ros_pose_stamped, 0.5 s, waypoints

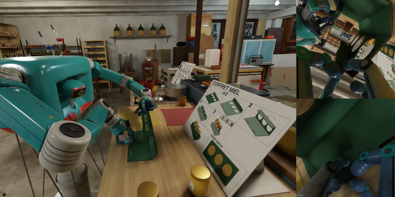R 405 -76 813, 60 12 -79, -78 -16 -61, 6, tips 0 -1 123, 19 0 91, 0 19 91, -20 0 91. L 458 27 906, 7 -98 -16, 29 18 -94, 0, tips 0 1 118, 19 0 91, 0 -10 120, -19 0 91. Base. Camera 540 -684 1219, -9 95 -31, 100 8 -3
right_pose: {position: {x: 0.4054, y: -0.0762, z: 0.8125}, orientation: {x: -0.735, y: 0.597, z: -0.205, w: 0.248}}
right_gripper: {position: 0.0064}
right_thumb: {thumb_x: 0.0000, thumb_y: -0.0007, thumb_z: 0.1234}
right_index: {index_x: 0.0190, index_y: 0.0000, index_z: 0.0910}
right_middle: {middle_x: 0.0000, middle_y: 0.0191, middle_z: 0.0910}
right_ring: {ring_x: -0.0195, ring_y: 0.0000, ring_z: 0.0911}
left_pose: {position: {x: 0.4582, y: 0.0267, z: 0.9062}, orientation: {x: 0.089, y: 0.757, z: -0.636, w: 0.122}}
left_gripper: {position: 0.0000}
left_thumb: {thumb_x: 0.0000, thumb_y: 0.0013, thumb_z: 0.1177}
left_index: {index_x: 0.0195, index_y: 0.0000, index_z: 0.0906}
left_middle: {middle_x: 0.0000, middle_y: -0.0103, middle_z: 0.1197}
left_ring: {ring_x: -0.0194, ring_y: 0.0000, ring_z: 0.0907}
base: {forward: 0.0000, left: 0.0000, turn_left: 0.000}

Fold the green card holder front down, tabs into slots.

right_pose: {position: {x: 0.4048, y: -0.0771, z: 0.7961}, orientation: {x: -0.739, y: 0.599, z: -0.198, w: 0.236}}
right_gripper: {position: 0.0000}
right_thumb: {thumb_x: 0.0000, thumb_y: 0.0073, thumb_z: 0.1194}
right_index: {index_x: 0.0188, index_y: 0.0000, index_z: 0.0916}
right_middle: {middle_x: 0.0000, middle_y: 0.0196, middle_z: 0.0919}
right_ring: {ring_x: -0.0197, ring_y: 0.0000, ring_z: 0.0915}
left_pose: {position: {x: 0.4202, y: 0.0219, z: 0.8947}, orientation: {x: 0.263, y: 0.758, z: -0.570, w: 0.177}}
left_thumb: {thumb_x: 0.0000, thumb_y: -0.0074, thumb_z: 0.1109}
left_index: {index_x: 0.0196, index_y: 0.0000, index_z: 0.0905}
left_middle: {middle_x: 0.0000, middle_y: 0.0035, middle_z: 0.1113}
left_ring: {ring_x: -0.0198, ring_y: 0.0000, ring_z: 0.0906}
